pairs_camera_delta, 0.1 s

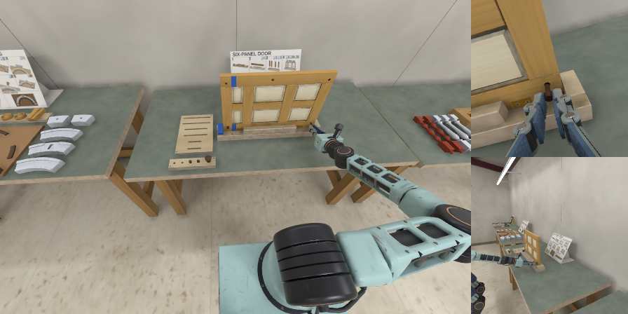R 405 -146 940, -5 -53 84, 100 -5 3, 12. Base. Camera 729, 0 -61 -79

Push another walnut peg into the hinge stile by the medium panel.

position x=+0 y=-5 z=+4 grip=-12 | base forward=+0 left=+0 turn_left=+0.0
